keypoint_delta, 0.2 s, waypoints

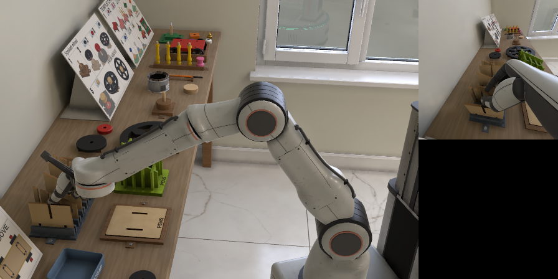R -402 921 1222, -63 77 14, 20 -1 98, 3, tips 21 49 177, 22 84 178, 9 62 105, -14 57 94, -31 55 85. Base. Camera 1023, 1 52 86, 100 -1 0

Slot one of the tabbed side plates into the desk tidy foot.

R500500500501500505499500496t500506500i500495500m500500500r500500500l501500499 B500500500
